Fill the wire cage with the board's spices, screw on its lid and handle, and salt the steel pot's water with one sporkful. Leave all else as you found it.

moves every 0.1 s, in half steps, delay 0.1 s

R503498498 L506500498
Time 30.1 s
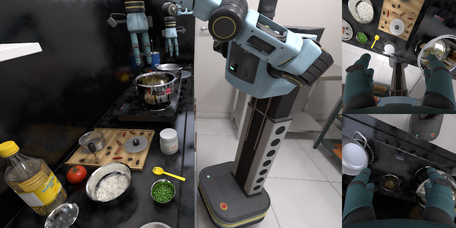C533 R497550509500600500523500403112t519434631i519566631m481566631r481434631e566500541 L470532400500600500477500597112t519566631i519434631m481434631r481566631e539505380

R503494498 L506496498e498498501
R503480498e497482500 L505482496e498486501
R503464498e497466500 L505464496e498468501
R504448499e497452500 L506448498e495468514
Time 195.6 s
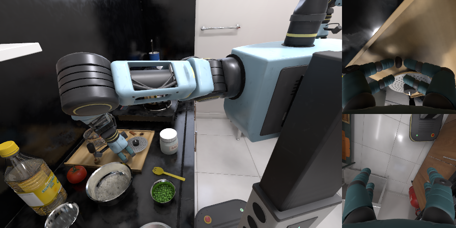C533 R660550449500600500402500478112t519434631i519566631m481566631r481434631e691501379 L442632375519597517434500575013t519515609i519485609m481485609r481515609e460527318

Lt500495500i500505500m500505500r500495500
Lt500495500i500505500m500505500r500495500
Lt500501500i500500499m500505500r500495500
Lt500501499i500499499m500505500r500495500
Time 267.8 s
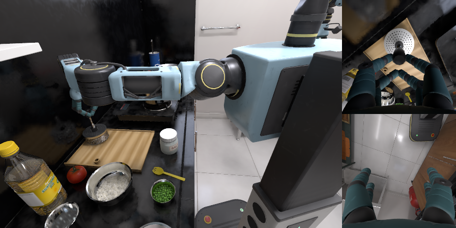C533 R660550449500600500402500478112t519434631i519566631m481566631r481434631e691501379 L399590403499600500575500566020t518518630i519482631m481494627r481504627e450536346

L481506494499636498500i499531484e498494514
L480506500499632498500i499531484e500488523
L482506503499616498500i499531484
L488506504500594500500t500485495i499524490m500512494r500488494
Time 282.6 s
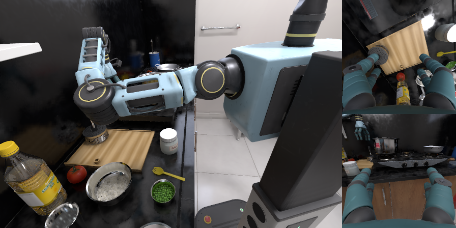C533 R586599450404501528528500596112t519434631i519566631m481566631r481434631e680590371 L429570406500600500585500447083t519550631i519450631m481450631r481550631e451545339

hold
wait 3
R503500498
R505500496
hold
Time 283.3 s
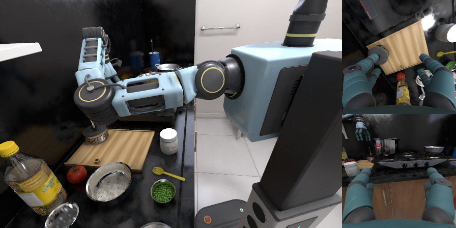C533 R586598450404500528528500596112t519434631i519566631m481566631r481434631e680590371 L429570406500600500585500447083t519550631i519450631m481450631r481550631e451545339

hold
hold
R502498499
R502490499e501490502 L503490498e500488497
R502474499e501474502 L503474498e500472497
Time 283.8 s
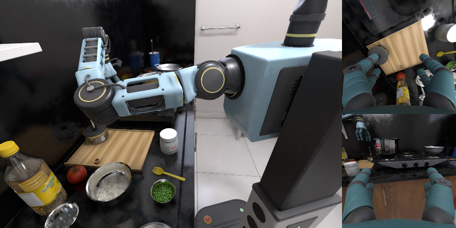C533 R586598450404500528528500596112t519434631i519566631m481566631r481434631e680590371 L429570406500600500585500447083t519550631i519450631m481450631r481550631e451545339

R503456498e502458499 L503456498e499454498
R503444498e503450500 L502442499e498446501
R503440498e504448502 L502438499e500444503
R502444499e503450500 L502442499e500448503
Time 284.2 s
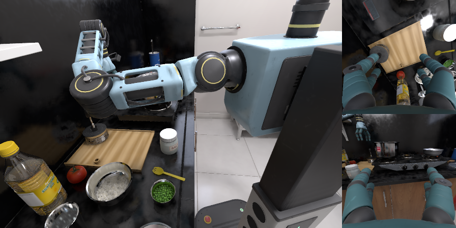C533 R586592450404500528528500596112t519434631i519566631m481566631r481434631e681583371 L430563406500600500585500447083t519550631i519450631m481450631r481550631e451538339

R502454499e497454500 L503456498e502454499
R500472497e493464498 L502472496e502466496
Re495480496
hold
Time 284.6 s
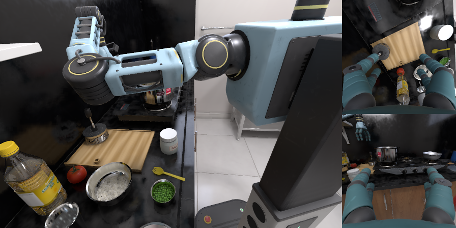C533 R586583450404500528528500596112t519434631i519566631m481566631r481434631e681575371 L430555406500600500585500447083t519550631i519450631m481450631r481550631e451530339

hold
hold
hold
B500500501
B501497505
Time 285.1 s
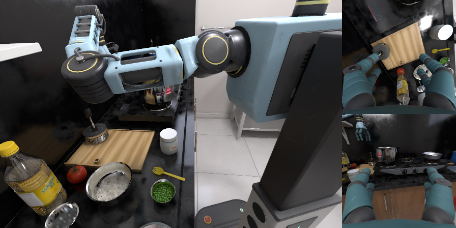C533 R586583450404500528528500596112t519434631i519566631m481566631r481434631e680574371 L429554406500600500585500447083t519550631i519450631m481450631r481550631e451529339

B502492514
B503487524
B504483533
B505478541
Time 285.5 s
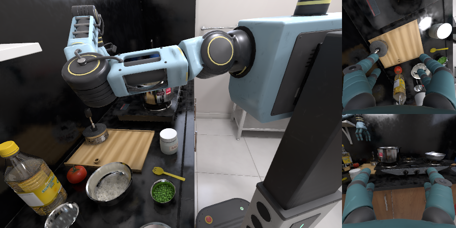C533 R584583452403501523523500597112t519434631i519566631m481566631r481434631e682574376 L430555399500600500588500452083t519550631i519450631m481450631r481550631e454529335

B506474549
B507470556
B508467563
B509464568
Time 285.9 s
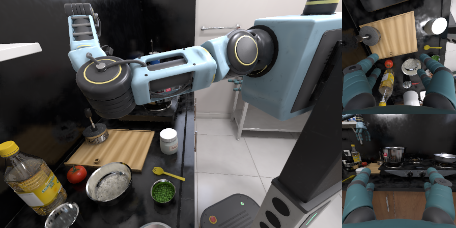C533 R578583457400500507507500600112t519434631i519566631m481566631r481434631e687574396 L435554381500600500594500466083t519550631i519450631m481450631r481550631e468529322

B510462573
B511460576
B512459579
B512458580
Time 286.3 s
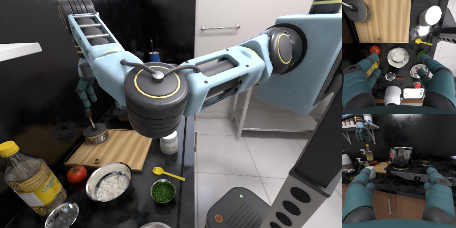C533 R569583462401500484484500599112t519434631i519566631m481566631r481434631e688574427 L446554356500600500599500488083t519550631i519450631m481450631r481550631e491529306

B511458580
B511459578
L503498500 B511460576
B510462574
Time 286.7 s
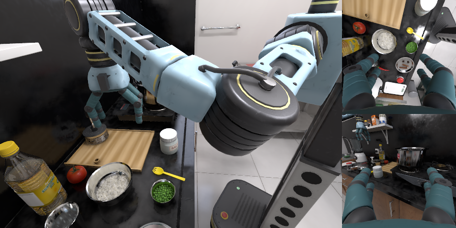C533 R558583466408500461461500592112t519434631i519566631m481566631r481434631e682574461 L464554333500600500599500513083t519550631i519450631m481450631r481550631e520529296

B510464569
B509467564
B508470557
B506473550
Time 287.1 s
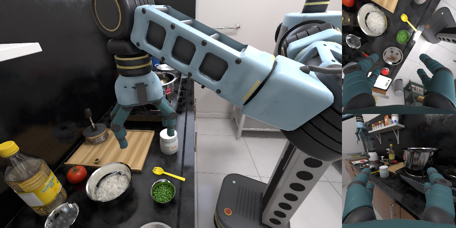C533 R547583467418500443443500582112t519434631i519566631m481566631r481434631e669574488 L483554318500600500594500533083t519550631i519450631m481450631r481550631e546529292

R502498499 B505477543
B504482535
B503487525
B502492516
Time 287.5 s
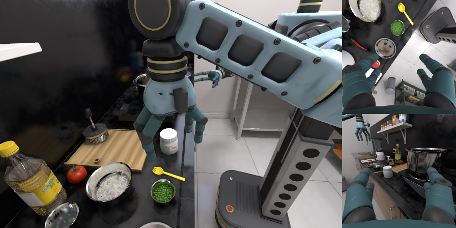C533 R541583467426500433433500574112t519434631i519566631m481566631r481434631e659574504 L496554311500600500590500544083t519550631i519450631m481450631r481550631e563529293

B501496507
hold
hold
hold
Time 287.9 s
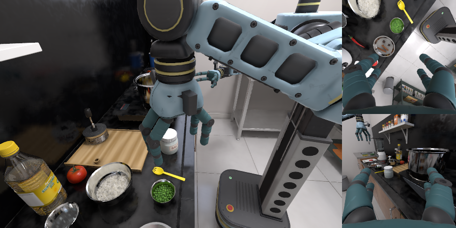C533 R540583466427500432432500573112t519434631i519566631m481566631r481434631e656574507 L498554309500600500589500546083t519550631i519450631m481450631r481550631e567529293

hold
hold
hold
L502502503
L502508506503500500500
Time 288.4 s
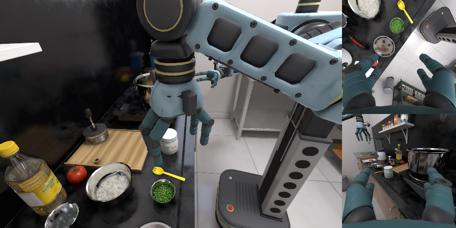C533 R540583466427500432432500573112t519434631i519566631m481566631r481434631e656574507 L498554309500600500589500546083t519550631i519450631m481450631r481550631e567529293

L500516510504500499500
L499526516506502498500e495516504
L495534524509502498500e494522505
L494540532512504499500e492524506
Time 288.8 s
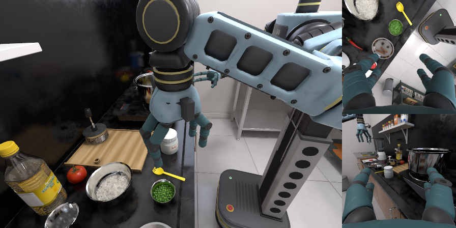C533 R540583466427500432432500573112t519434631i519566631m481566631r481434631e656574507 L498558311501600503589498545083t519550631i519450631m481450631r481550631e567530294

L492548543513504498500e489526508
L491552554516506498500e486528511
L490556567518508497500e481532514
L488558581518510497500e476534518
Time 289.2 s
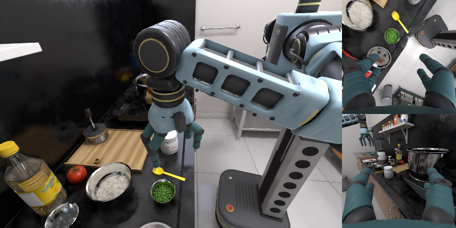C533 R540583466427500432432500573112t519434631i519566631m481566631r481434631e656574507 L496567320503599511590492542083t519550631i519450631m481450631r481550631e565535295

L486558595519514498500e468536524
L484556609519516498500e463532527
L486550622519520498500e460532533
L491544632517522500500e454520535
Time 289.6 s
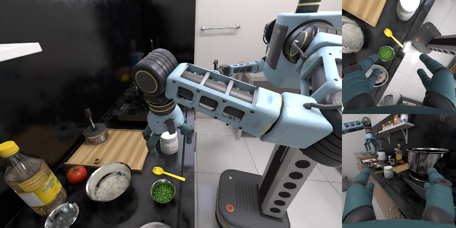C533 R540583466427500432432500573112t519434631i519566631m481566631r481434631e656574507 L493578337507597522593486533083t519550631i519450631m481450631r481550631e560541299

L494536636513524500500e450512537
L500530637510526503500e447502539
L505524634508528504500e445494543
L509518626504528505500e445482543
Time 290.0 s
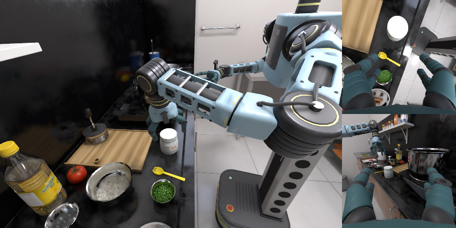C533 R540583466427500432432500573112t519434631i519566631m481566631r481434631e656574507 L491585362511596527597484517083t519550631i519450631m481450631r481550631e550544306

L512514613499526506500e447472542
L513512598495526506500e449466543
L513512580492524509500e456458538
L511510562490520510500e460454537
